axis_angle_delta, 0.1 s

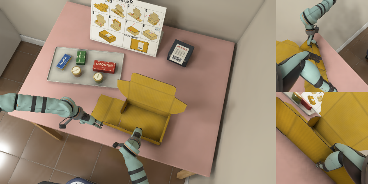R 550 -170 798, 6 0 -100, 100 1 6, 0, tips 12 33 104, 18 41 105, 3 43 104. L 492 58 867, -2 5 -100, -23 97 5, 81, tips 12 10 103, 18 -89 104, 3 -90 105. Base. Camera 297 -293 2080, 35 16 -93, 41 -91 0

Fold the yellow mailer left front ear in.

right position: 0.0 -0.1 -1.4; rotation: -0.17 0.98 0.01 0.6; thumb: 0.6 3.5 -2.1; index: -0.2 -2.4 -1.4; middle: 0.1 -1.1 -0.6
left position: 1.0 -0.8 -2.5; rotation: -0.26 -0.78 0.58 0.1; thumb: 0.0 0.0 0.0; index: 0.0 0.0 0.0; middle: 0.0 0.0 0.0
base: 0.0 0.0 0.0
